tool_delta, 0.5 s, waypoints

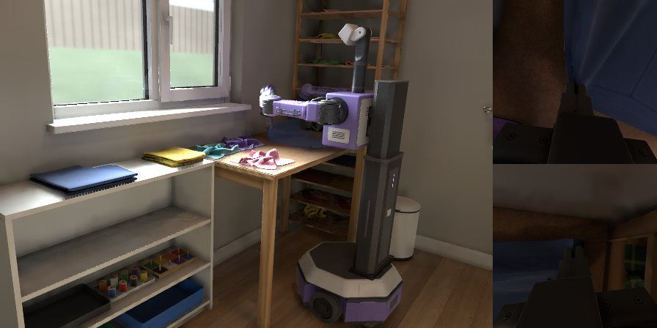R 326 365 2710, -37 87 34, 38 -19 91, 3. L 151 376 2325, 9 95 30, 90 5 -43, 4. Base. Camera 1243, 1 25 97, 100 -3 0

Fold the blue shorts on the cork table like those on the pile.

R500504461505490466503 L499508490504496507496 B500500500
